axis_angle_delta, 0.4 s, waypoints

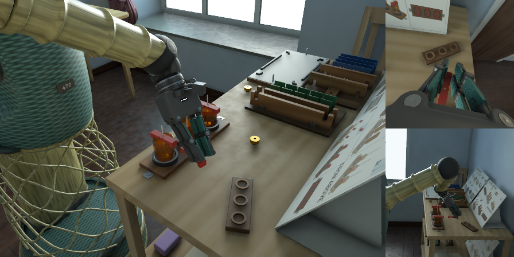R 678 -35 912, 57 -22 -79, -36 -93 0, 17. Camera 953 -481 1343, -45 68 -57, 85 53 -4

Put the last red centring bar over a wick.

position: -7.2 10.1 5.3; rotation: -0.02 0.02 1.00 11.5; gripper: 0.8
